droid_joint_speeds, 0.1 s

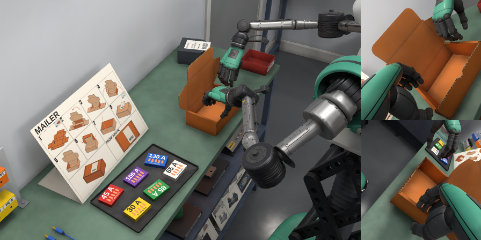R joints 71 18 -78 48 109 -72 -81, 549 -49 974, 1 0 -100, -19 98 0, 32, tips 15 24 125, 21 70 125, 4 71 125, -13 71 121, -28 73 109. L joints 30 61 -52 124 19 -51 47, 467 167 1005, 28 -1 -96, -90 33 -27, 52, tips 15 -13 124, 21 -80 125, 4 -80 125, -13 -81 121, -28 -83 109. Torso joints 392. Base. Camera -252 1230 2043, 49 -58 -65, -77 -64 -1

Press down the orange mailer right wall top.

[-0.01, 0.08, 0.00, 0.15, -0.01, 0.02, 0.06, 0.67, 0.000, 0.000, 0.000, 0.000, 0.000, 0.000, 0.000, 0.000, 0.000, 0.000, 0.000, 0.000, 0.000, 0.000, 0.000, 0.00, 0.00, 0.00, 0.00, 0.00, 0.01, 0.00, 0.46, 0.000, 0.000, 0.000, 0.000, 0.000, 0.000, 0.000, 0.000, 0.000, 0.000, 0.000, 0.000, 0.000, 0.000, 0.000, 0.000, 0.000, 0.000, 0.00]
